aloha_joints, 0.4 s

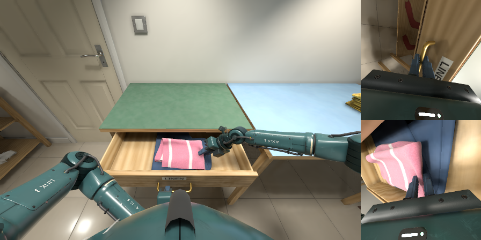R joints 71 45 -102 93 -83 34 34, 474 -111 53, 14 57 -81, 10 -82 -56, 14. L joints 55 16 -126 118 -6 -104 33, 312 53 22, 78 1 -62, 62 1 78, 10. Torso joints 327. Base. Head 0 41. Camera 113 0 593, 75 0 -66, 0 -100 0
[0.956, 0.279, -2.193, 2.068, -0.110, -1.811, 0.581, 0.09, 1.232, 0.787, -1.783, 1.630, -1.442, 0.598, 0.591, 0.13, 0.327, 0.000, 0.000, 0.000, -0.002, 0.721]

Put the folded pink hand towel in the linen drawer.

[0.947, 0.274, -2.192, 2.067, -0.107, -1.804, 0.585, 0.00, 1.266, 0.786, -1.802, 1.649, -1.485, 0.623, 0.652, 0.24, 0.327, 0.000, 0.000, 0.000, -0.002, 0.721]
